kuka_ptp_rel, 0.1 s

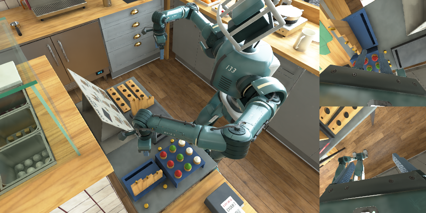R joints 115 86 -99 123 -80 103 -142, 332 -374 216, 1 0 -100, 0 -100 0, 110. L joints 112 38 -115 81 109 -82 24, 538 234 184, 0 0 -100, -25 -97 0, 36. Torso joints 415. Base. Camera 574 653 966, -14 -62 -77, -97 24 -1

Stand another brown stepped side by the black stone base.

L: PTP_REL {A1 0.20, A2 1.62, A3 -0.69, A4 -1.19, A5 -0.06, A6 -0.30, A7 5.15}
